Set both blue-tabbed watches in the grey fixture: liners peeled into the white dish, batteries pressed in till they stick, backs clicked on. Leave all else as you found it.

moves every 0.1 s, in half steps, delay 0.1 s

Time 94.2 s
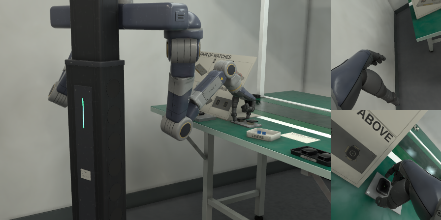C511 R578591674500600500583500555032t515514625i515578625m506544575r490540566l479539559e509587622 L429562751500600500442500419096t515512623i521394624m504394625r487393622l472396602e387571691

Rt500503500i500495500
Rr500500499
Rt501505499i501494499m500500498r500500498l500500499
Rt501508498i501492498m500500497r500500497l500500497
Rm500500497r500500497
Rt500510499i500491499m500500497r500500497l501500497
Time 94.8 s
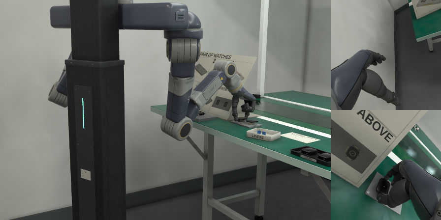C511 R578591674500600500583500555025t515518624i516572625m506544572r490540564l479540557e509587622 L429562751500600500442500419096t515512623i521394624m504394625r487393622l472396602e387571691

R500496498m500500497r500500497
R500486498t500509499m500500497r500500497l501501498
R502476498i501490498m500500497r500500497l500500498
R502472498
R500474498m500500497r500501497l500500498
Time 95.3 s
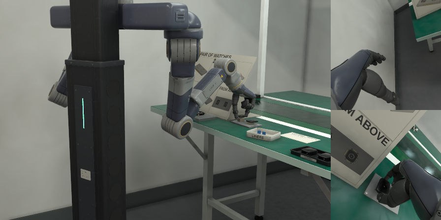C511 R578587674500600500583500555024t515518625i515572625m506544567r490540560l479540554e510586626 L429562751500600500442500419096t515512623i521394624m504394625r487393622l472396602e387571691

R500482498
Ri501492498m500500497l500501498
hold
Rm500501498r499501499l500501499
hold
R497496496
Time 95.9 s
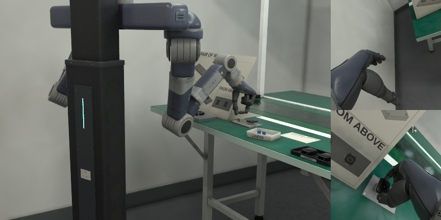C511 R578585674500600500583500555025t515518624i515572625m506544563r490541557l478541551e510585628 L429562751500600500442500419096t515512623i521394624m504394625r487393622l472396602e387571691

R493492495r500501499
R470486493
R435482486
R413482498e472510468
R409486529e471502486
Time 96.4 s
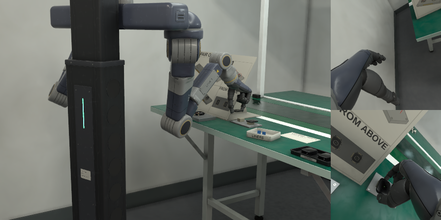C511 R568581673500600500583500555025t515518624i515572625m506545563r490542556l478541551e507587623 L429562751500600500442500419096t515512623i521394624m504394625r487393622l472396602e387571691

R416492558500502500500e475494510
R428496579e474488529
R435498588500502502500
R440498589
R437500587
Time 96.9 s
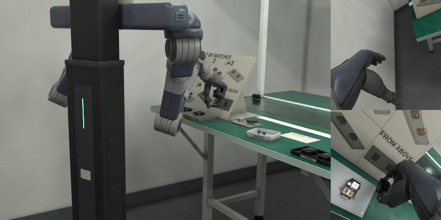C511 R547580692500600500584500554025t515518624i515572625m506545563r490542556l478541551e500583630 L429562751500600500442500419096t515512623i521394624m504394625r487393622l472396602e387571692

R433500584500502500500
R427502577
R424504569502502500500
R434510553
R455516534
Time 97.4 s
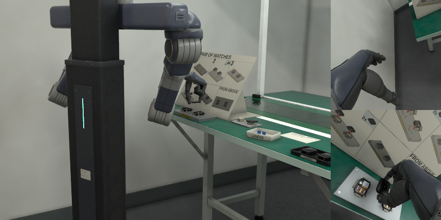C511 R528581713500600500585500553025t515518624i515572625m506545563r490542556l478541551e493577639 L429562751500600500442500419096t515512623i521394624m504394625r487393622l472396602e387571691

R478516516
R493512505
R500508500
hold
hold
